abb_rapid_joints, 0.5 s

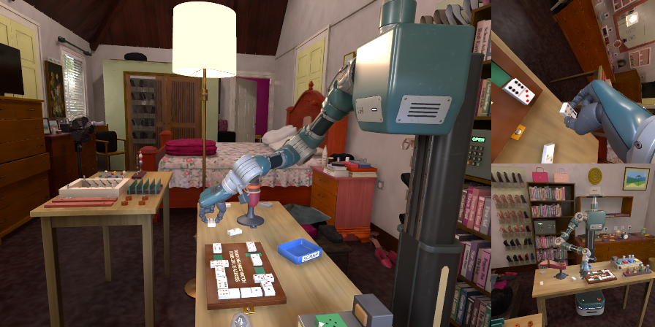R joints 23 41 -56 106 -2 -76 43, 498 -192 874, 6 -42 -91, 99 12 0, 11, tips 15 28 124, 15 62 126, 7 44 65, -10 41 58, -21 41 53. Torso joints 836. Base. Camera 411 699 1217, -2 -99 -17, -100 2 3
MoveAbsJ [23.1,40.9,-55.6,106.4,-1.7,-76.0,43.2], vmax, fine, tool0;
g_MoveTo 10.5;
Set_thumb [14.9,27.8,124.2];
Set_index [15.3,62.2,125.5];
Set_middle [6.7,44.4,64.8];
Set_ring [-10.0,41.2,58.4];
Set_little [-21.3,40.9,52.7];
Set_torso [835.7];
Set_base [0.0,0.0,0.0];

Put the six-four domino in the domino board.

MoveAbsJ [23.1,26.4,-61.6,103.6,-10.7,-85.8,45.3], vmax, fine, tool0;
g_MoveTo 0.0;
Set_thumb [15.0,36.0,122.4];
Set_index [16.3,54.3,123.5];
Set_middle [6.7,44.5,64.4];
Set_ring [-10.4,41.5,58.2];
Set_little [-20.6,40.2,53.1];
